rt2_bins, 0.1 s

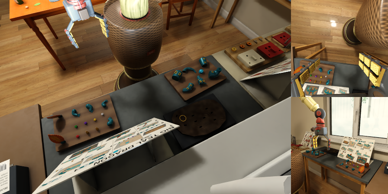R 186 -327 233, -1 0 -100, -1 100 0, 131. Camera 806 -441 694, -43 27 -86, 56 83 -2

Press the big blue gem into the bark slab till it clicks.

0 139 146 124 127 128 132 77
